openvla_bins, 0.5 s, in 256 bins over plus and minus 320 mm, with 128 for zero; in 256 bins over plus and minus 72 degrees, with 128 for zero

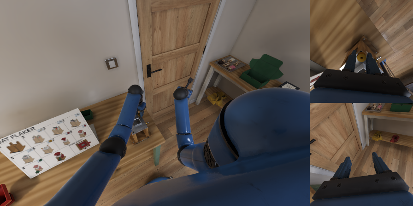R 232 -93 871, 39 -20 90, 88 37 -30, 64. L -109 76 831, 0 63 77, 91 33 -27, 31. Base. Camera 864, 0 -63 -78

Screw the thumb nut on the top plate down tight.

128 128 128 128 128 128 173 128 128 128 128 126 126 55 128 128 128
